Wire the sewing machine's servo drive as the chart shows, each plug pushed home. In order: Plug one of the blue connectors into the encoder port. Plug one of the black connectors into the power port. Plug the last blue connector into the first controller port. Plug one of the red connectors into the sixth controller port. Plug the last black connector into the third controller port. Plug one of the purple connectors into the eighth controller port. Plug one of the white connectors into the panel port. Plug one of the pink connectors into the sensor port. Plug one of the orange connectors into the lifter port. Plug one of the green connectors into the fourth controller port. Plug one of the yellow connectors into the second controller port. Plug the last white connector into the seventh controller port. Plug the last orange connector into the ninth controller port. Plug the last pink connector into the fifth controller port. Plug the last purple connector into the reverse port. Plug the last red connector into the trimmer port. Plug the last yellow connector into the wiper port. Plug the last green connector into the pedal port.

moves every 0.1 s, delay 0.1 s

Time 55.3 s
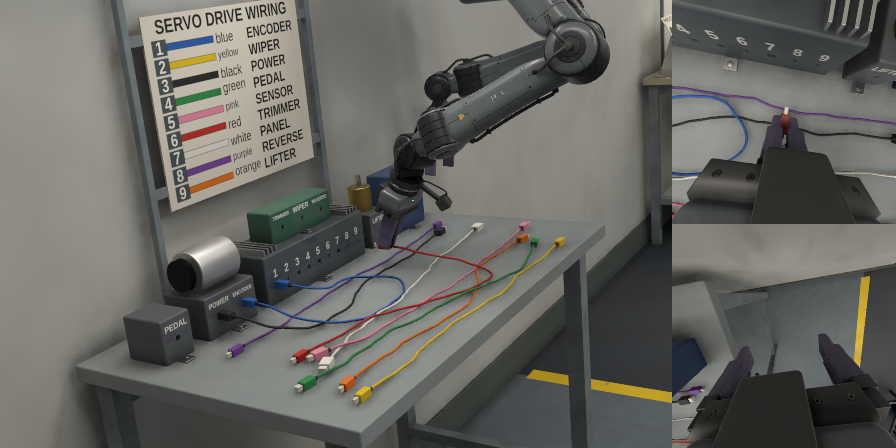C515 R553627819491600504555501584094e644551800 L507633689465590524557500582011e598543643

L468503493e475513504
L477502499
L484502502
L490501502
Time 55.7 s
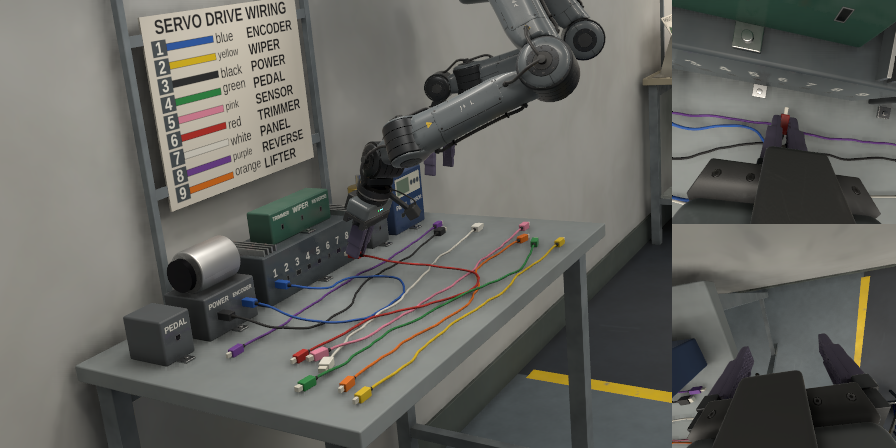C515 R553627819491600504555501584094e644551800 L493634684465590525557500582011e587548643

L495501501
hold
hold
hold
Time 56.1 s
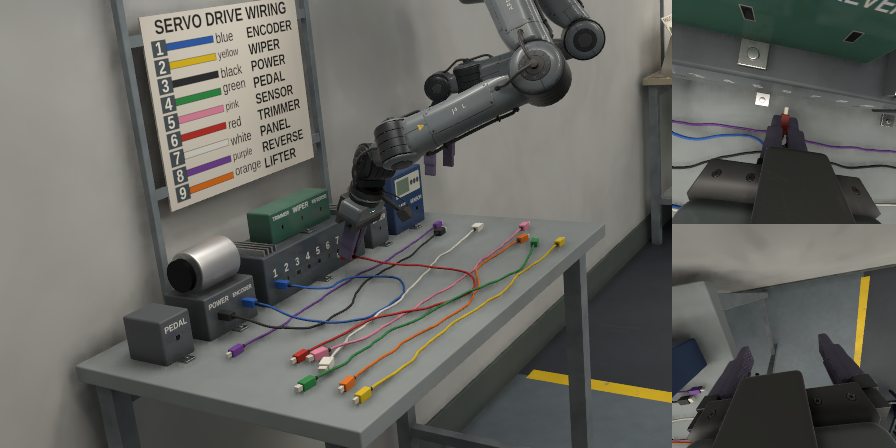C515 R553627819492600504555501584094e644551800 L490635684465591524557500582011e584549643

L496500501499499500500
L493500502
L492500504500500499500
L493500504
